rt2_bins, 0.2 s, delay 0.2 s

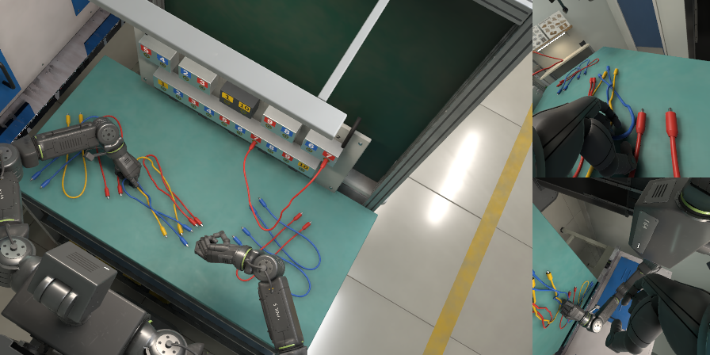R 388 -134 256, 53 75 -40, -82 58 0, 14, tips 14 21 90, 14 58 92, 5 37 62, -8 34 56, -18 32 50. L 465 206 6, -17 2 -98, 11 99 0, 13, tips 14 -21 91, 15 -58 92, 5 -36 63, -8 -33 56, -18 -33 50. Base. Camera 18 -312 1710, 38 8 -92, 49 -86 13

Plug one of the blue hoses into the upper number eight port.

0 128 128 128 128 128 128 209 128 128 128 128 128 128 128 128 128 128 128 128 128 128 128 128 128 128 128 128 128 240 128 128 128 129 131 128 128 128 128 128 128 128 128 128 128 128 128 128
